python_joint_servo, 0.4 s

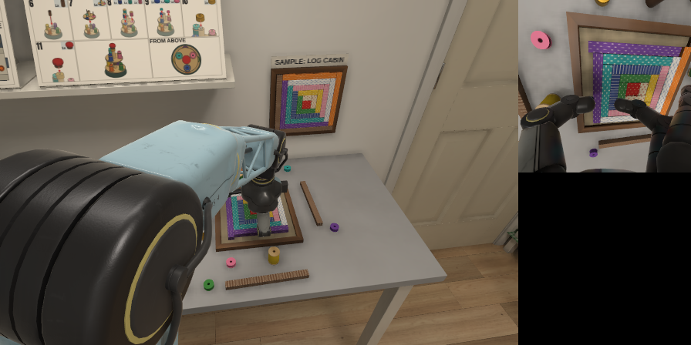R joints 21 10 18 111 1 52 -26, 641 -30 52, 14 5 -99, 92 37 15, 30, tips 0 -27 157, 30 124 157, 0 26 160, -30 122 159. Torso joints 142. Camera 92 -165 679, 75 19 -63, 25 -97 1
arm.servo_j([0.361, 0.168, 0.310, 1.930, 0.013, 0.914, -0.447])
arm.gripper.move(0.030)
arm.move_thumb(0.000, -0.027, 0.157)
arm.move_index(0.030, 0.124, 0.157)
arm.move_middle(0.000, 0.026, 0.160)
arm.move_ring(-0.030, 0.122, 0.159)
torso.move(0.142)

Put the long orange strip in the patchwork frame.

arm.servo_j([0.333, 0.132, 0.325, 1.962, 0.020, 0.911, -0.410])
arm.move_thumb(0.000, -0.027, 0.158)
arm.move_middle(0.000, 0.026, 0.161)
arm.move_ring(-0.030, 0.126, 0.156)
